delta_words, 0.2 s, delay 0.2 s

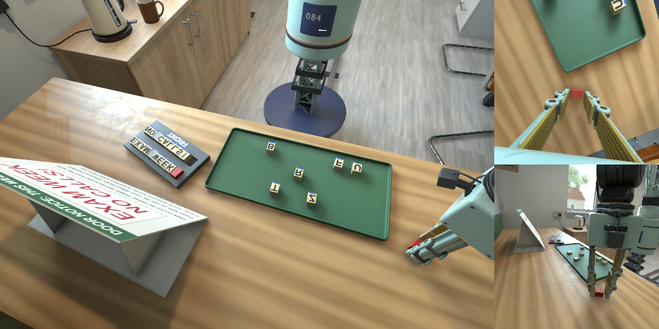R 350 557 154, 0 100 0, 78 0 62, 39. Camera 592, -4 83 56, 100 5 0

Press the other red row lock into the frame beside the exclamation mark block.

R up 2 close 22
